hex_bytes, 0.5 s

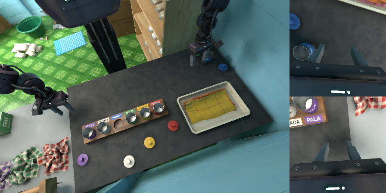R -442 583 203, 6 98 -19, -97 1 -26, 47. L 249 588 477, 9 98 -18, -89 0 -46, 71. Base. Camera 693, -7 91 42, 100 8 0

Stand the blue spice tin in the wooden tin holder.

7FF7FC7FE80080080093A6D83EB81D84C7FF6665BD800800800
